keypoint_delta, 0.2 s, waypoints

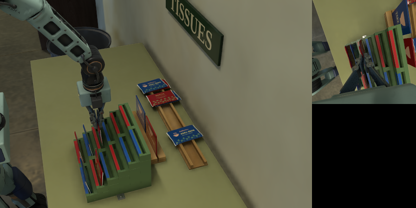R -206 819 957, -6 98 17, 95 0 31, 2. Base. Camera 971, 0 61 79, 100 1 0

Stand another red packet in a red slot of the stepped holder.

R503506491498501493507501495 B500500500
